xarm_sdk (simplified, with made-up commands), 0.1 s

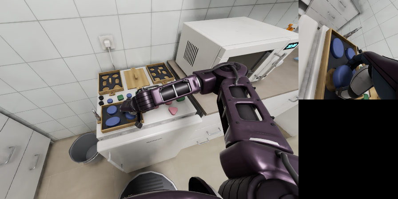R 430 26 56, 22 -12 -97, 48 88 0, 48, tips 14 9 105, 21 70 105, 6 69 105, -8 36 47, -18 35 43. Base. Camera 127 -15 511, 63 -11 -77, -17 -99 0
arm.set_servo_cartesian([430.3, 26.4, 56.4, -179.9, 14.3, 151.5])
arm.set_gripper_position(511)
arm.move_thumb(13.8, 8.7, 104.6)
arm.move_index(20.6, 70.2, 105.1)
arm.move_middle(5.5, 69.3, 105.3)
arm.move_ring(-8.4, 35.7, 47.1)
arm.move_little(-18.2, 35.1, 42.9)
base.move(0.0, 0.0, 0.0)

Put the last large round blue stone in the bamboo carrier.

arm.set_servo_cartesian([430.3, 26.7, 47.0, -179.9, 14.3, 151.5])
arm.set_gripper_position(353)
arm.move_thumb(14.9, 24.7, 102.5)
arm.move_index(19.8, 62.7, 104.5)
arm.move_middle(5.3, 61.0, 103.2)
arm.move_ring(-8.6, 35.3, 46.8)
arm.move_little(-17.8, 34.3, 43.5)
